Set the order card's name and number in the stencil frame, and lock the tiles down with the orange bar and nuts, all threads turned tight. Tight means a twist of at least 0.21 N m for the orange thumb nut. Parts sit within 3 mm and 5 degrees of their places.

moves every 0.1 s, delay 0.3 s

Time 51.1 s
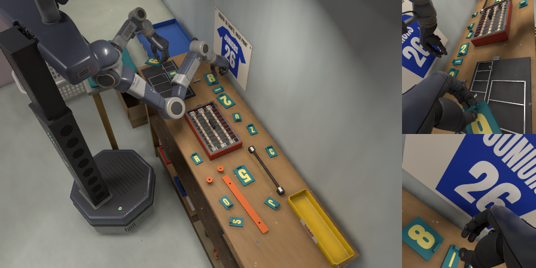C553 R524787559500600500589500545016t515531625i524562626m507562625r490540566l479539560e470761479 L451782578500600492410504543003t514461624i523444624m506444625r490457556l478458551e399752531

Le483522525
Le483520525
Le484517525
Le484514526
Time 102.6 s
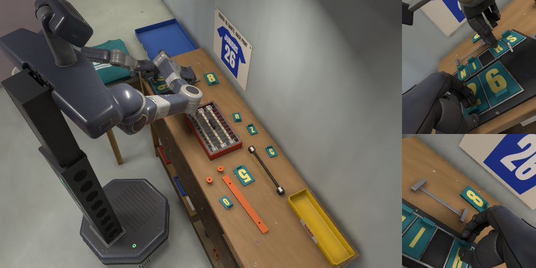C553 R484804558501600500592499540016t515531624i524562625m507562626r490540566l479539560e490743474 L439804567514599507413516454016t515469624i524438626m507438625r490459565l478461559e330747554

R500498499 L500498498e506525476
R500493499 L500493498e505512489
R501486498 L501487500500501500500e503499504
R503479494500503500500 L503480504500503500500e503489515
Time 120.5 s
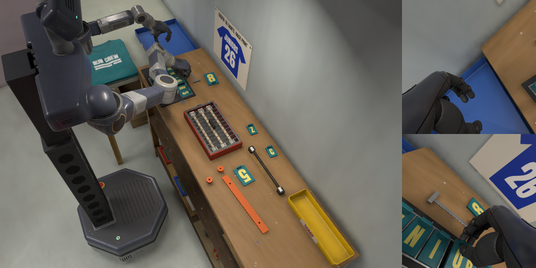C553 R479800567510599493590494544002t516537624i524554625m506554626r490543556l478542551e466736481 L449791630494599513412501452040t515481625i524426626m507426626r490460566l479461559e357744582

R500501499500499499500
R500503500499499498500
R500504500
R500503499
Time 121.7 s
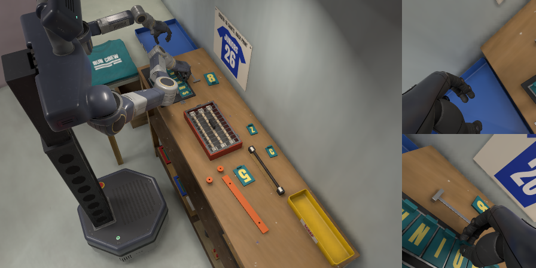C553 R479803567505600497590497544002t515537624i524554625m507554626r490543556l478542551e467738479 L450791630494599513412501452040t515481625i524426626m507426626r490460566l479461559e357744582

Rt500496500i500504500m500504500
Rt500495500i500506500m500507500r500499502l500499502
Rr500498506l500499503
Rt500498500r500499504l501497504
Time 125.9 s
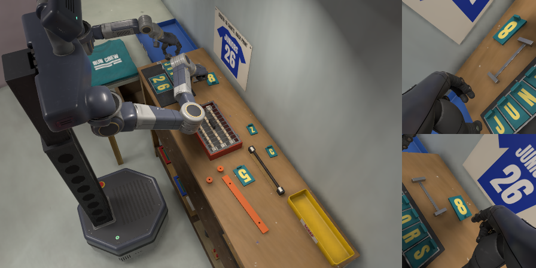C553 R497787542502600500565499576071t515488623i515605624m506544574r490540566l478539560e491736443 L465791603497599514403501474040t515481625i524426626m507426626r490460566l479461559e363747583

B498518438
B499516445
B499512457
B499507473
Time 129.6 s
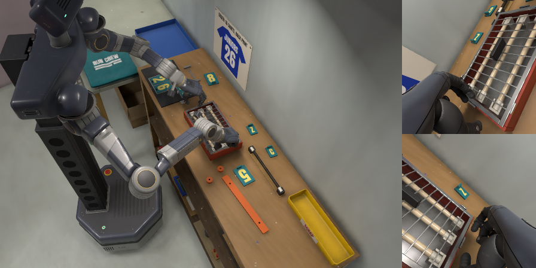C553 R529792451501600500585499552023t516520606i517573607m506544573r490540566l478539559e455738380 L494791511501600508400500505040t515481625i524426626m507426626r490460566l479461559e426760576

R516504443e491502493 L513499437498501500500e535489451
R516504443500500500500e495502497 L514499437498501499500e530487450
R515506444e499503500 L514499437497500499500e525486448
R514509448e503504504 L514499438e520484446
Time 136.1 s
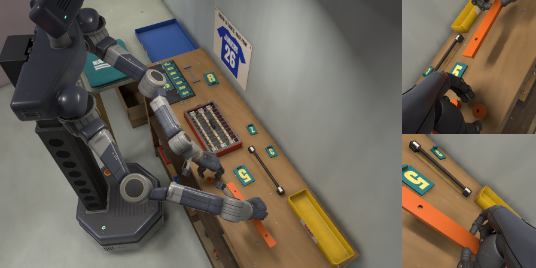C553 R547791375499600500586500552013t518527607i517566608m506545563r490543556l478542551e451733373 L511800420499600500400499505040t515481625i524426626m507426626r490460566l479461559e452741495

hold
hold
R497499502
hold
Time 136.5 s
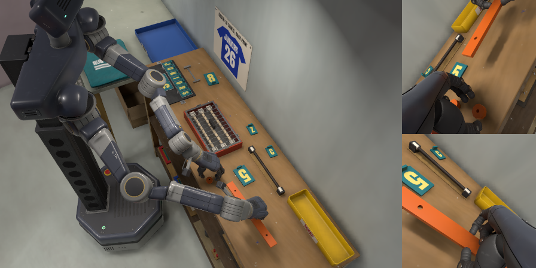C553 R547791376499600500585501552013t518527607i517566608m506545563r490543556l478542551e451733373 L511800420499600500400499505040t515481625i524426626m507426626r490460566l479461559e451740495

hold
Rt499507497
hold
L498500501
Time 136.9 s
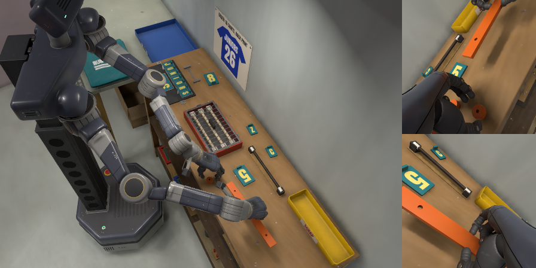C553 R547791376499600500585501552013t518527607i517566608m506545563r490543556l478542551e451733373 L511800420499600500400499505040t515481625i524426626m507426626r490460566l479461559e451740495

L498507501500500499500
L498513500t500495500i500505500m500505500
L498513500t500494500i500506500m500506500
L499510501i500506500m500506500
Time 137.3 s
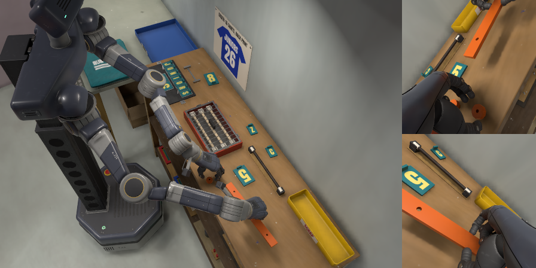C553 R547791376499600500585501552013t517527607i517566608m506545563r490543556l478542551e451733373 L511800420500600500400500505040t515481625i524426626m507426626r490460566l479461559e451741495

L499505502t500495500i500506500m500506500
Lt500495500i500506500m500506500
Lt500495500i500507500m500506500
Lt500500499i500507500m500503500
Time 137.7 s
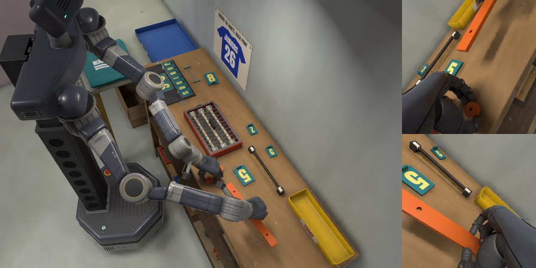C553 R547791376499600500585501552013t517527607i517566608m506545563r490543556l478542551e451733373 L511806420500600500400500505028t515475625i524432626m507432626r490460566l479461559e449742493

L498499501t500495499i499503499m500502499
Lt501488497i499503498m499504498r500500497l500500498
R498499503500501500500 L498497501t501485497i499503498
R495499512500505500500 L498488501t501487497i499505498m500504498r500500497l501500497
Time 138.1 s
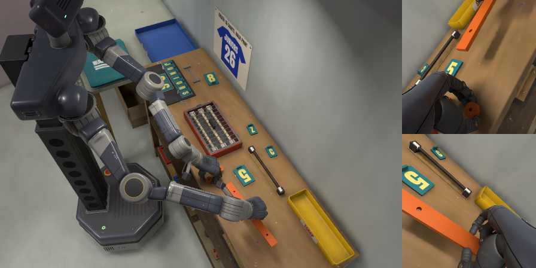C553 R547791376499600500585501552013t517527607i517566608m506545563r490543556l478542551e451733373 L511806420500600500400500505022t515475625i524438626m507437626r490460566l479461559e449742493

R490498522500511500500 L498477503500499500500t501488497i499507498m500506497r500500497
R486498530500515500500 L495468511500494500500m500507497r500500497l501500498
R485498534500516499500 L490466520500489500500t501488497r500500497l500500498
R485498536500517499500e488496491 L485473530500486500500t501487496r500500497l500500498e512500522
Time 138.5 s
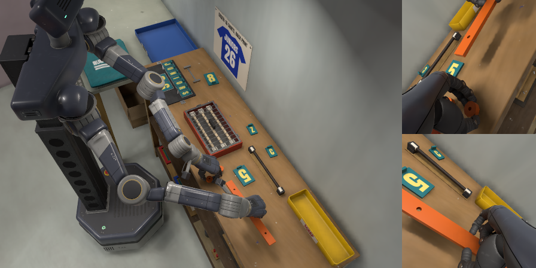C553 R546792379499600500588501547013t517527607i517566608m506545563r490543556l478542551e449734372 L511803420500600500400500505020t515471624i524437626m506436626r490460563l479461557e450742493

R486498535500517500500e495493494 L482483537501485500500t501486496i499507498l500500498
R488499531501515500500e500495498 L481489540501484500500m500507498r500499497l500499498
R490499525501512500500 L481492539500484500500l500499498
R494499514500507501500 L484493532500487500500
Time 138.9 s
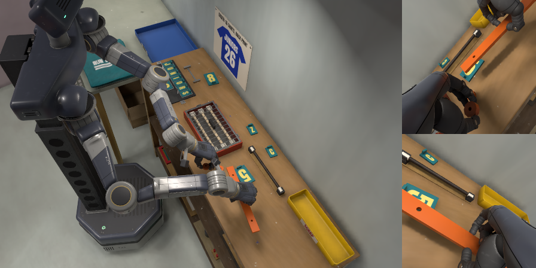C553 R540791393500600500597500524013t517527607i517566608m506545563r490543556l478542551e440735366 L506790430501600500401501488020t515472624i524437625m506436625r491460559l479461554e454741501

L488495523501491501500r499499499l500499499
L493497513501495501500
L497499505
Lr500498499l500499499
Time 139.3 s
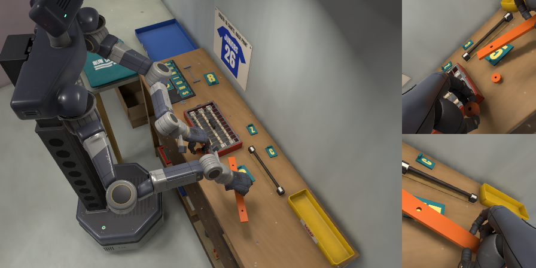C553 R537791402499600500599501510013t517527607i517566608m506545563r490543556l478542551e440733365 L499787445501600500405501468020t515471624i524437625m507436626r491459557l479459552e456746512

R498498501
hold
B500500501
B499503509
R499499501500500499500 B498507525
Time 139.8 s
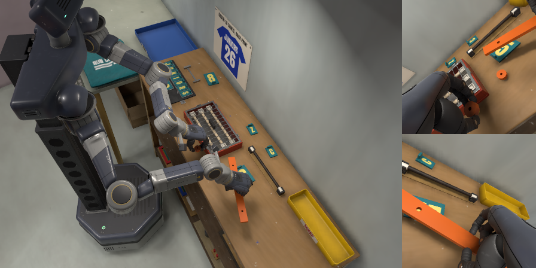C553 R537791402499600500599501510013t517527607i517566608m506545563r490543556l478542551e440733365 L498787446500600500406500466020t515471624i524437625m507436626r490457556l478458551e456747513

B497512541
B496515554
B495518563
B495519566
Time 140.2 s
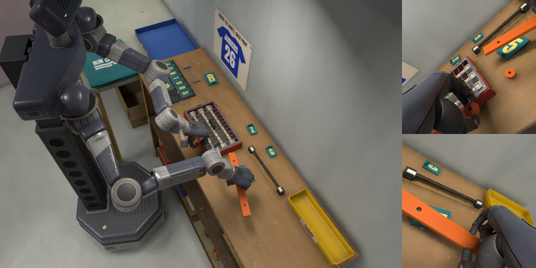C553 R540792411500600501599500515013t517527607i517566608m506545563r490543556l478542551e443733368 L499787454500600501408501461020t515471624i524437625m507436626r490457556l478458551e454747517

B495518564
B495515557
B496512545
B498508530
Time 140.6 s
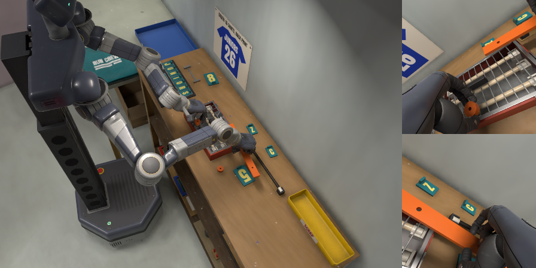C553 R546791452500600500594500534013t517527607i517566608m506545563r490543556l478542551e459733389 L498787486500600500417500444020t515471624i524437625m507436626r490457556l478458551e442747538

B499504513
hold
hold
hold
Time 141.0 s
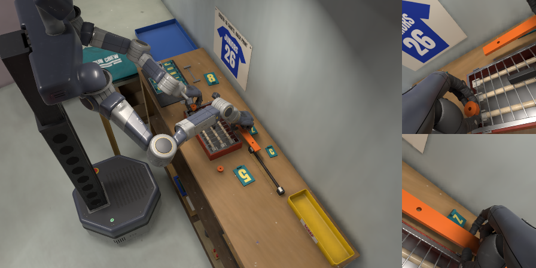C553 R546791477500600500589500545013t517527607i517566608m506545563r490543556l478542551e468733407 L493787505500600500424500434020t515471624i524437625m507436626r490457556l478458551e431747551

hold
hold
hold
Lt502487497m499508497
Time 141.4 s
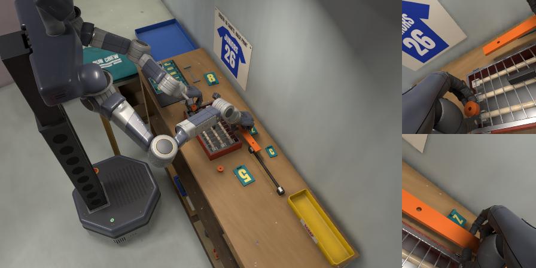C553 R546791476500600500589500545013t517527607i517566608m506545563r490543556l478542551e468733407 L494787504500600501424500435020t515471624i524437625m507436626r490457556l478458551e430747552

hold
hold
L492499513
R497497502 L485500527
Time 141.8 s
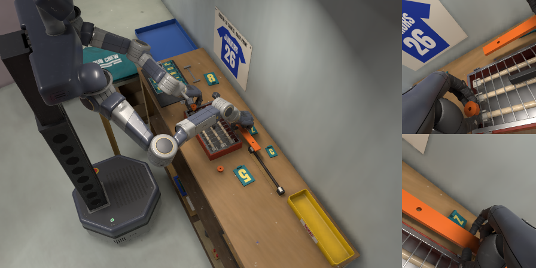C553 R546791476500600500589500545013t517527607i517566608m506545563r490543556l478542551e468733407 L494787504500600501424500435020t515472624i524437625m506436626r490457556l478458551e430747552

R493488508 L479501542
R486480515 L474501551e475516546
R473484528 L471502556e469515548
R462492540 L470502557e464515545
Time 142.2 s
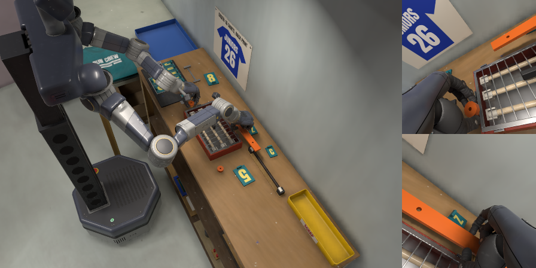C553 R545791477500600500589500545013t517527607i517566608m506545563r490543556l478542551e468733407 L490787512500600501424501435020t516472625i524437625m506437626r490457556l478458551e428749557

R456497547 L470501557e459514542
R455498548 L471501557e455511538
R455499548 L472502557e451509534
R455500548 L471502557500500501500e447507530
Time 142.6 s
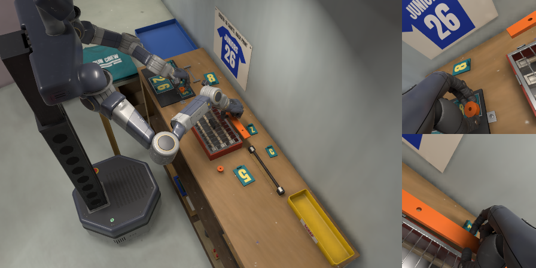C553 R533785491500600500589500545013t517527607i517566608m506545563r490543556l478542551e470732409 L478788537501600500424501435020t516472625i524437625m506437626r490457556l478458551e414757578

R455500548 L471502557e444505526
R456499548 L471501557500500500500e443502521
R456499548500501500500 L471501557t500486496i498507498m500507497e442499517
R455499548 L471501557e443496512
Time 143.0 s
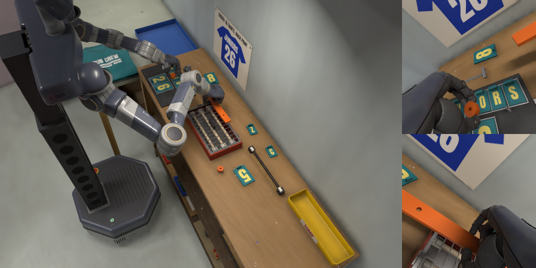C553 R514785512500600500589500545013t517527607i517566608m506545563r490543556l478542551e475734419 L466789561500600500424500435020t516472625i524437625m506437626r490457556l478458551e392761593

R455499548 L471501557e445494507
R456500547 L471502557e449492503
R456500547 L471501557e453490501
R456499547 L471501557500500500500e458488499
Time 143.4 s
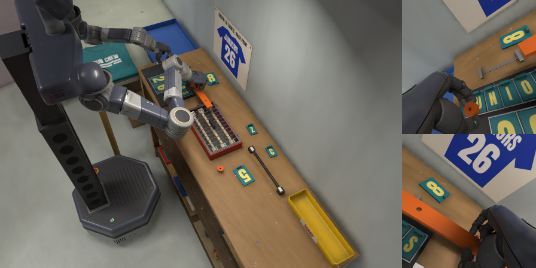C553 R494785533500600500590500544013t517527607i517566608m506545563r490543556l478542551e481737440 L454789586501600500424500435020t515472625i523437625m506437625r490457556l478458551e367761601

R456499547 L471501555e464488498
R457503545500500500500 L473501551e472488498
R465519536 L479500540
R476534525 L486499527
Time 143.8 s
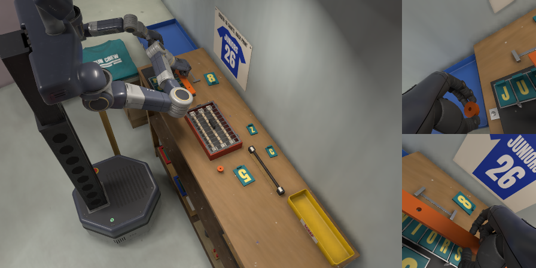C553 R475785555500600500590500544013t517527607i517566608m506545563r490543556l478542551e480738466 L441790612500600500424500435020t515472624i523437625m506437625r490457556l478458551e346757601

R488537511e486514512 L493499512
R497530501e493510503 L498499502
R500516498
R500505498
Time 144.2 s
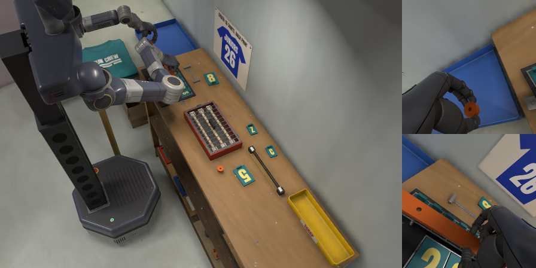C553 R462796569500600499590500544013t517527607i517566608m506545563r490543556l478542551e471741485 L433791628500600500424500435020t515472624i523437625m506437625r490457556l478458551e336753600

hold
hold
hold
hold
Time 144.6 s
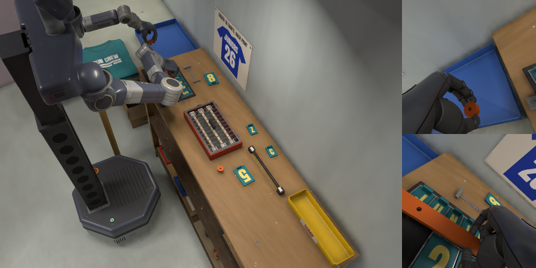C553 R462802569500600500590500544013t517527607i517566608m506545563r490543556l478542551e469744485 L433791628500600500424500435020t515472624i523437625m506437625r490457556l478458551e335753600

L501499498
R501498497 L501499497
L500499497
hold
R499499499
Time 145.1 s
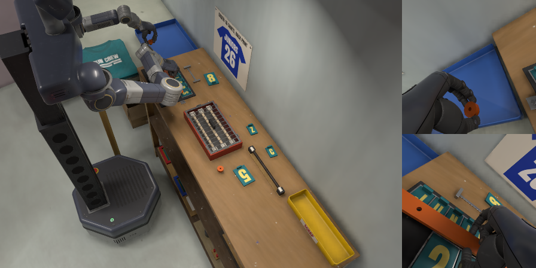C553 R462802569500600500590500544013t517527607i517566608m506545563r490543556l478542551e470744485 L433791628500600500424500435020t515472624i523437625m506437625r490457556l478458551e336753600

hold
hold
R500500499502501502500
R500501499503501503500
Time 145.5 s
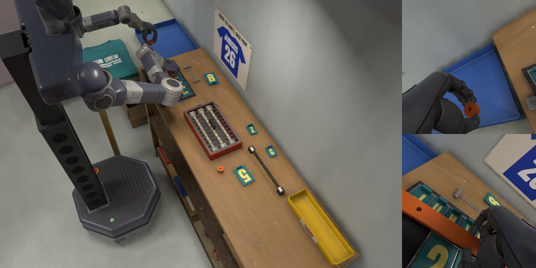C553 R462802569500600500590500544013t517527607i517566608m506545563r490543556l478542551e470744485 L433791628500600500424500435020t515472624i523437625m506437625r490457556l478458551e336753600

R500503498
R500504499 Lt499486496
R500504499501500500500
R499503499
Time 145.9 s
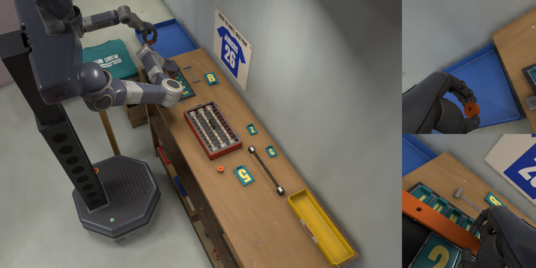C553 R462802569498600502590501543013t517527607i517566608m506545563r490543556l478542551e470745484 L433791628500600500424500435020t515472624i523437625m506437625r490457556l478458551e336753600

hold
hold
hold
R499503499
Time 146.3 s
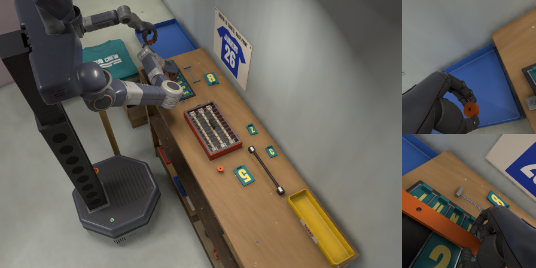C553 R462804569497600503590501543013t517527607i517566608m506545563r490543556l478542551e470746483 L433791628500600500424500435020t513472624i523438625m506436625r490457556l478458551e336753600

R499507499 Lt502486496i499506498
R499509498
R500508498t500505498i501493498
R500504499t500502499i500498499
R500501499t500499500i500501500
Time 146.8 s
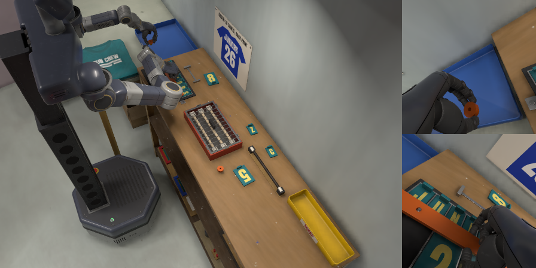C553 R462806569497600503590501543013t517527607i517566608m506545563r490543556l478542551e469747483 L433791628500600500424500435020t513472624i523438625m506436625r490457556l478458551e336753600

Rt500498500i500502500
Rt500496500i500503500
Rt499495500i499504500
Rt500495500i499507500m500499505r500498504l501498502
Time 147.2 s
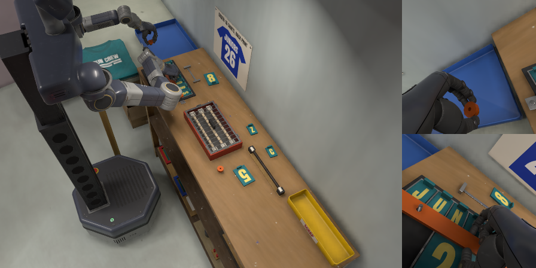C553 R462808569497600503590501543013t517527607i517567608m506545563r490543556l478542551e469748483 L433791628500600500424500435020t514472624i523438625m506437625r490457556l478458551e336753600

Rt500497500i499507500m500499506l500499503
R499498499i499506500m500500506r500498507l501498505
R499493499m500500506r500500504l500499503
R500487498i500500501m500500505r500500502e504493500 L501499497
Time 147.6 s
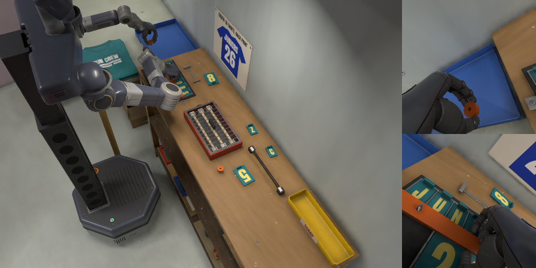C553 R462808569497600503590501543022t516521607i517572607m506544565r490542558l479541552e469748483 L433791628500600500424500435020t514472624i523438625m506437625r490457556l478458551e336753600

R502480495i500498500m500500504r500500502l500500502e508490497 L505499488
R505475488i500497500m500500502e510491490 L510500477
R512476474r500500502e515493476 L516501467500501500500
R519482462i500499500r500500502l500500502e517496462 L519501460
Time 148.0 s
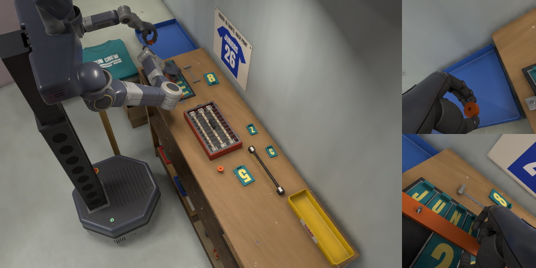C553 R462806569497600503590501543025t516520607i516576608m506544572r490541562l478540556e469746483 L433791628500600500424500435020t514472624i523438625m506437625r490457556l478458551e336753600

R522488455e516498455 L521501456
R522490454r500499501e513498452 L521501456
R521491454l501500501e509498451 L519502458
R520491457e505496453 L517503462
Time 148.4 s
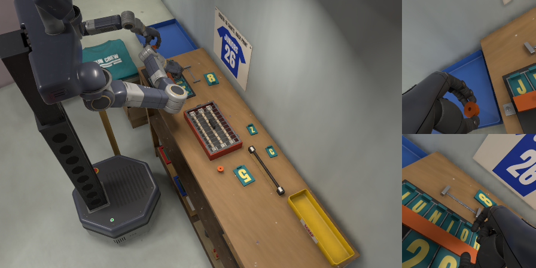C553 R467796559498600503590501543023t516520607i516573608m506544574r490541565l478540558e475743473 L440792615500600500423500436020t514472624i523438625m506437625r490457556l478458551e342756600

R516493466e502496461 L513506471
R511495476e501496473 L509507481
R505498487 L504505491
hold
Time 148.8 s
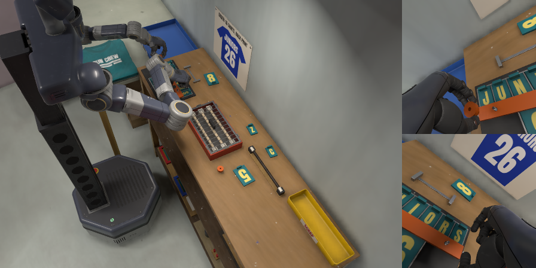C553 R477792540497600504590501543023t516520607i516573608m506544574r490540566l479539560e479742451 L449793597500600500423500436020t514472624i523438625m506437625r490457556l478458551e354761600

Lt503486496
hold
L499499499
hold
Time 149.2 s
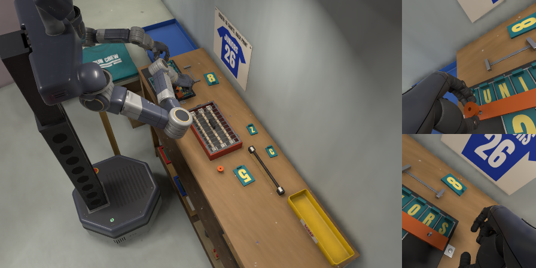C553 R480791533497600503590501543023t516520607i516573608m506544574r490540566l479539560e479741444 L451795592500600500423500436020t514472624i523438625m506437625r490457556l478458551e357762599

R499499500 L499499499
hold
Lt500486496
hold
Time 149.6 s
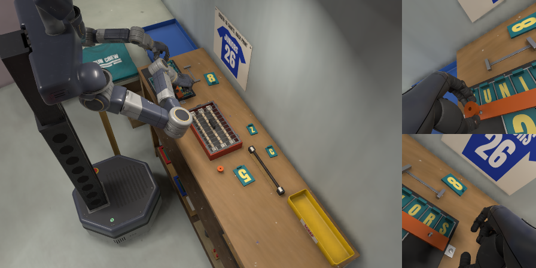C553 R480791533497600503590501543023t516520607i516573608m506544574r490540566l479539560e479741444 L451795592500600500423500436020t516472624i523437625m506437625r490457556l478458551e357762599

hold
hold
L499501499
L500503499500500501500
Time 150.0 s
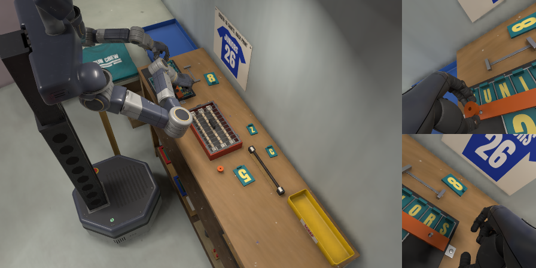C553 R480791533497600503590501543023t516520607i516573608m506544574r490540566l479539560e479741444 L451795592500600500423500436020t515472624i523437625m506437625r490457556l478458551e357762599

L500504499
L500504499
L499505499
L499505499
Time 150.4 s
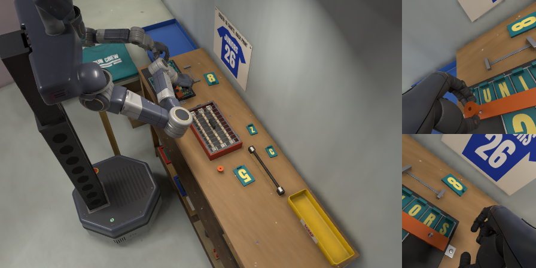C553 R480791533497600503590501543023t516520607i516573608m506544574r490540566l479539560e479741444 L451796592500600500423500436020t515472624i523437625m506437625r490457556l478458551e357763599

L499505499
L499504499
hold
hold
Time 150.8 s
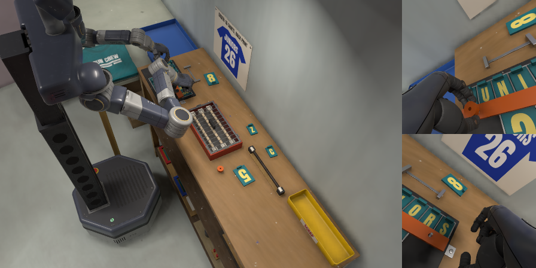C553 R480791533497600503590501543023t516520607i516573608m506544574r490540566l479539560e479741444 L451798592499600500423499436020t515471624i523437625m506437625r490457556l478458551e357763598

Lt499487496
hold
Rt500500501i500501502m500500501
Rt501495508i500508510m499501512
Rt502485516i501520517m499509532
Rt500474515i505527513m499537546
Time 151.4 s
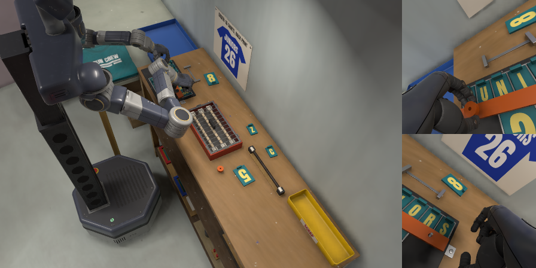C553 R480791533497600503590501543023t516520607i516574608m506544574r490540566l479539560e479741444 L451799592499600500423499436020t515471624i523437625m506436625r490457556l478458551e357764598

Rt499475508i507521505m501559536
Rt498484501i504507500m501545517
Rt498493499i503503499m501527502
Rt499497499m501511499
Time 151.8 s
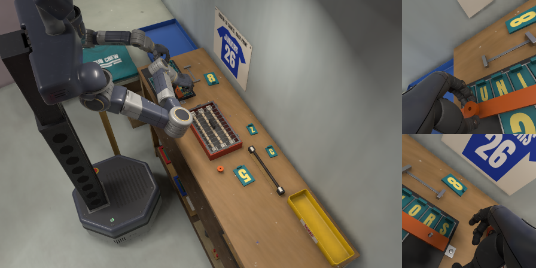C553 R480791533497600503590501543080t517495624i521603625m505577623r490540566l479539560e479741444 L451799592499600500423499436020t515471624i523437625m506436625r490457556l478458551e357764598

Rm500507500
hold
hold
hold
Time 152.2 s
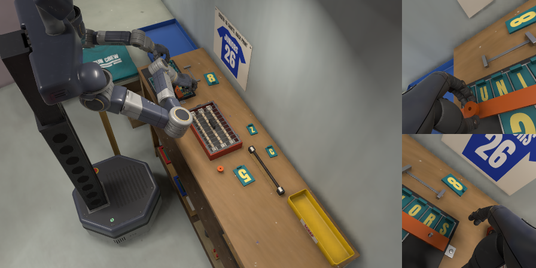C553 R480791533497600503590501543096t515488623i523605624m506605625r490540566l479539560e479741444 L451799592499600500423499436020t515471624i523437625m506436625r490457556l478458551e357764598

R501487496t500513501i500487501m500491500 Lt500493498i500504499m500504498
R504476489500498500500t500517501i500483501m500488500 Lt499500500i500501500m500501500
R510478474500493500500t499515501i500486501m500488500e500486467 Lt500501500i500498500m500499500
R515486461500490500500t499513500i500487500m500488500e494485447 Lt500503500i500497500m500497500
R519493453500488500500t500514500i500487500m500488500e485487438 Lt500503500i500496500m500496500
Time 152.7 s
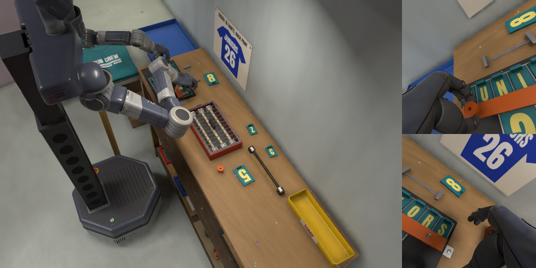C553 R481788532497600503590501543089t516495624i523597625m506601625r490540566l479539560e480741444 L451799592499600500423499436021t515472624i524437626m506436625r490457556l478458551e357764598

R520498451500488500500t500513500i500488500m500488500e478486437 Lt500499500i499500500m500501500
R520500451500488500500t500504500i500495500m500488500 Lt500507500i500492500m500492500r500502502l500501502
R520500452500488499500t500502500i500497500m500495500 Lt500508500i500491500m500491500r500501504l500501503
R520500452500488499500t500502500i500498500m500495500 L499500500r500503504l501502506
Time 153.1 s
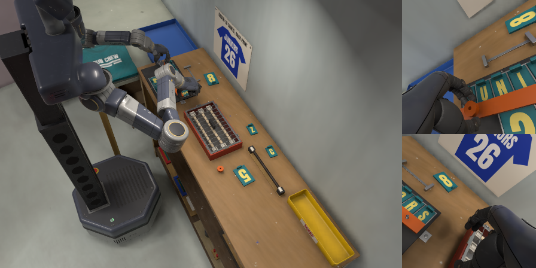C553 R488782515497600502582501557054t515513624i524579625m506586625r490540566l479539560e477735423 L451799592499600500423499436027t515475624i524433626m506432626r490457556l478458551e357764598

R520500451499488500500t500501500m500499500e469476460 Lr500501506l500501503
R520499451499487499500t500506499i500496499m500496499r500501498l500500498e471475468 Lr500500504
R520499452500487499500t500501500i500499500m500499500r500501500l500499500e472482475 Lr500500504l500500502
R520500452500488500500t500507499i500497500m500496499r500500499l500500499e474490480
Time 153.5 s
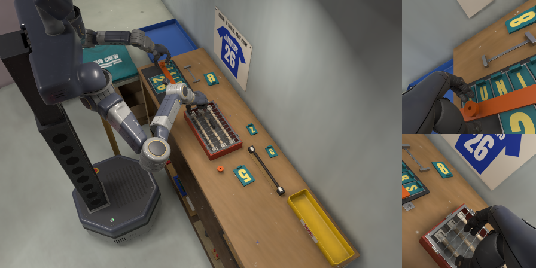C553 R497783494497600502571501571043t515518624i523575625m506577625r490540566l479539560e463728400 L451799592499600500423499436043t515482624i524424626m506424626r490459560l478460555e357764598

R520500452500488499500t500499500i500502500m500499500r500500501l500500501 Lr500500502
R519500453500487499500i500502500 Ll500500502
R519500453499487500500m500501501 Lr500500501
R519500453499487499500e492510498
